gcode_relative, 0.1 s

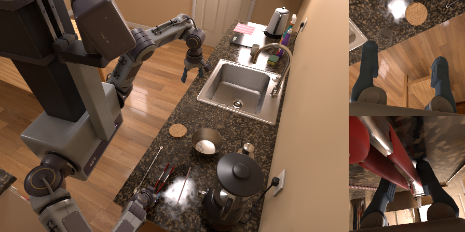R 266 -26 926, 11 59 -80, -98 18 0, 25. L 317 376 1305, 1 0 -100, -78 -63 -1, 72. Base. Camera 455 -357 1881, -19 64 -75, 95 30 1

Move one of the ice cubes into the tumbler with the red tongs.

T1 G91 G1 X-0.1 Y0.0 Z11.0 A0.0 B0.0 C0.0 S23.8
